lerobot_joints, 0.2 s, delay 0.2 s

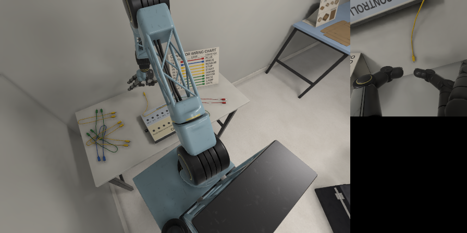R joints 10 46 -3 103 12 22 -87, 760 -144 151, 17 0 -98, 43 90 8, 23, tips 0 -24 157, 30 125 157, 0 22 160, -30 125 157. Torso joints 634. Base. Head -37 58. Camera -5 163 971, 43 -32 -85, -60 -80 0
{"j1.pos": 9.9, "j2.pos": 45.7, "j3.pos": -3.5, "j4.pos": 102.5, "j5.pos": 12.0, "j6.pos": 22.4, "j7.pos": -86.8, "grip.pos": 15, "thumb_x.pos": 0.0, "thumb_y.pos": -24.2, "thumb_z.pos": 157.5, "index_x.pos": 30.3, "index_y.pos": 125.0, "index_z.pos": 156.6, "middle_x.pos": 0.0, "middle_y.pos": 22.0, "middle_z.pos": 160.1, "ring_x.pos": -30.3, "ring_y.pos": 124.7, "ring_z.pos": 157.0, "t1.pos": 633.9, "forward.pos": 0.0, "left.pos": 0.0, "turn_left.pos": 0.0, "pan.pos": -37.0, "tilt.pos": 57.8}

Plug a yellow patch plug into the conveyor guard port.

{"j1.pos": 14.3, "j2.pos": 54.2, "j3.pos": 4.6, "j4.pos": 102.0, "j5.pos": 7.6, "j6.pos": 1.6, "j7.pos": -95.0, "grip.pos": 15, "thumb_x.pos": 0.0, "thumb_y.pos": -24.2, "thumb_z.pos": 157.4, "index_x.pos": 30.3, "index_y.pos": 124.3, "index_z.pos": 156.4, "middle_x.pos": 0.0, "middle_y.pos": 21.9, "middle_z.pos": 160.4, "ring_x.pos": -30.3, "ring_y.pos": 124.4, "ring_z.pos": 157.2, "t1.pos": 633.9, "forward.pos": 0.0, "left.pos": 0.0, "turn_left.pos": 0.0, "pan.pos": -37.0, "tilt.pos": 57.8}
